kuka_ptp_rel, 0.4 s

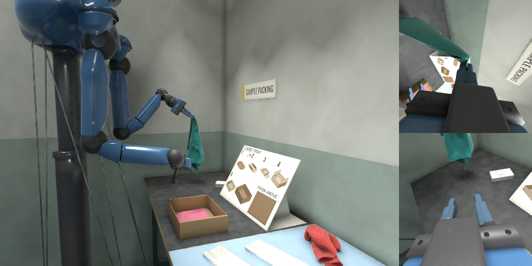R joints -9 -12 93 66 -60 -85, 417 18 166, 31 85 -42, 94 -34 0, 40. L joints 19 -6 144 25 -89 70, 480 252 423, 79 -18 -59, 57 -13 81, 3. Torso joints 842. Base. Camera 298 -1180 462, 16 98 -10, 99 -16 -1

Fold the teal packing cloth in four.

R: PTP_REL {A1 -0.91, A2 8.87, A3 -9.03, A4 1.71, A5 -7.00, A6 -4.24}
L: PTP_REL {A1 3.05, A2 0.18, A3 -1.07, A4 6.46, A5 -0.58, A6 -4.86}
L: GRIP(3.2)
